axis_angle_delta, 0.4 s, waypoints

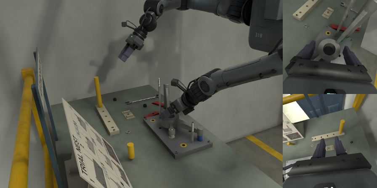R 594 -405 294, 69 -3 -73, -5 -100 0, 32. L 486 -125 96, 25 -68 -69, -94 -35 0, 92. Camera 919 677 587, -32 -86 -40, -92 38 -6

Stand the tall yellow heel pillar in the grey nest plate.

right position: 7.2 -6.2 -4.0; rotation: -0.08 -0.40 -0.91 9.9; gripper: 4.9
left position: 0.4 6.3 5.0; rotation: 0.08 0.06 0.99 8.9
